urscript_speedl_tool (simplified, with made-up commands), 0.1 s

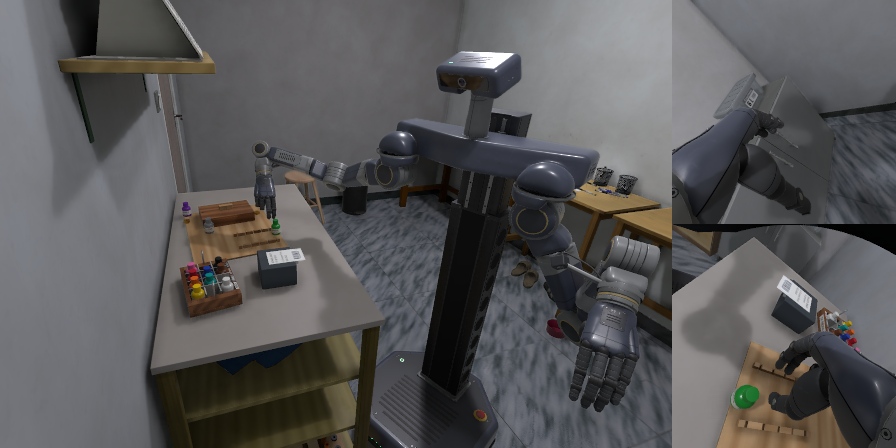R -230 572 1255, 0 100 0, 22 0 -98, 32, tips 15 23 125, 24 70 126, 6 71 126, -10 40 66, -21 39 60. L 443 508 454, -12 98 -16, 58 20 79, 96, tips 15 12 123, 21 -106 124, 4 -106 125, -13 -107 122, -28 -104 102. Base. Camera 680, 1 44 90, 100 -3 0

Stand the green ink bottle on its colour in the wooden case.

right: speedl(in_tool([0.050, -0.063, 0.039, -0.01, -0.01, -0.26]), a=5)
right: rq_move(169)
right: set_thumb([0.000, 0.000, 0.000])
right: set_index([0.000, 0.000, 0.000])
right: set_middle([0.000, 0.000, 0.000])
right: set_ring([0.000, 0.000, 0.000])
right: set_little([0.000, 0.000, 0.000])
left: speedl(in_tool([0.000, 0.000, 0.000, 0.00, 0.00, 0.00]), a=5)
left: rq_move(0)
left: set_thumb([0.000, 0.000, 0.000])
left: set_index([0.000, 0.000, 0.000])
left: set_middle([0.000, 0.000, 0.000])
left: set_ring([0.000, 0.000, 0.000])
left: set_little([0.000, 0.000, 0.000])
set_base([0.000, 0.000, 0.00])
